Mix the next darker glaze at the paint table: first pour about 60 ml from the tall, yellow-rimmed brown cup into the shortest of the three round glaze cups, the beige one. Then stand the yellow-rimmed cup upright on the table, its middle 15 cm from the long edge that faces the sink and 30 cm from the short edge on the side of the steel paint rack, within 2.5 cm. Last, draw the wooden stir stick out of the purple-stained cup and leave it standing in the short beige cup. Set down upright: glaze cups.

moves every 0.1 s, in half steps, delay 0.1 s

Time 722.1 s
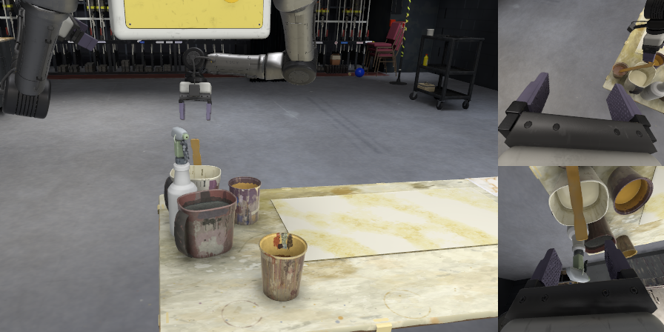C520 R463580579500595467600501501070e543534577 L380520598560550562552536422094e370547507

hold
hold
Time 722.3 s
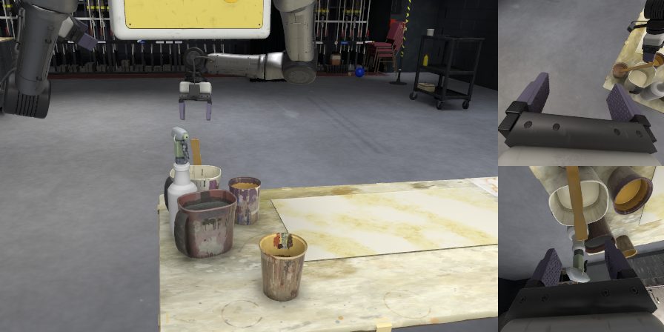C520 R463580579500595467600501501070e543534577 L380520598560550562552536422094e370547507

hold
hold
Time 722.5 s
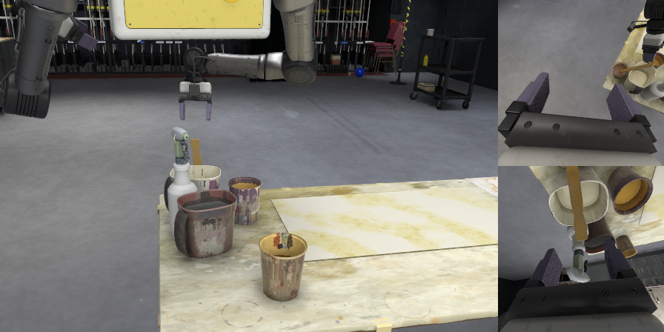C520 R463580579500595467600501501070e543534577 L380520598560550562552536422094e370547507

hold
hold
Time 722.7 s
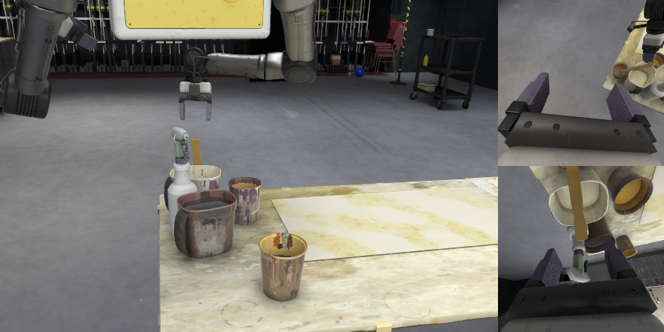C520 R463580579500595467600501501070e543534577 L380520598560550562552536422094e370547507

hold
hold
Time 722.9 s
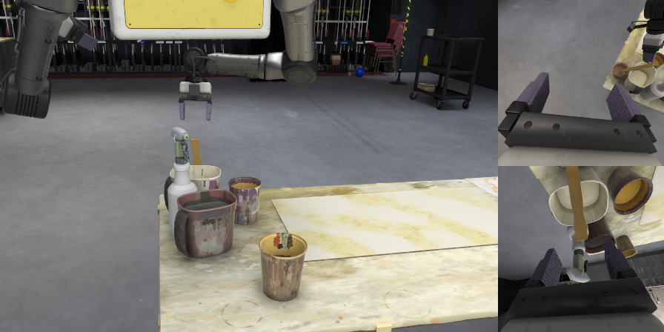C520 R463580579500595467600501501070e543534577 L380520598560550562552536422094e370547507

hold
hold
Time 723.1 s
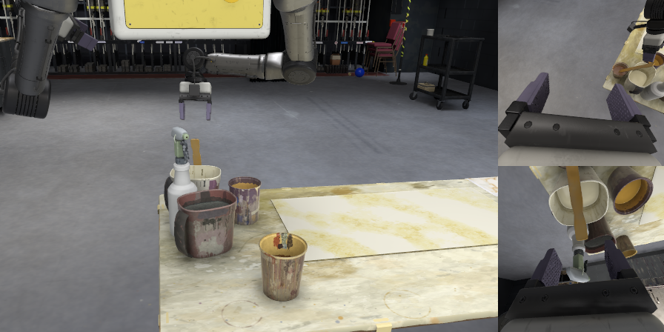C520 R463580579500595467600501501070e543534577 L380520598560550562552536422094e370547507

done
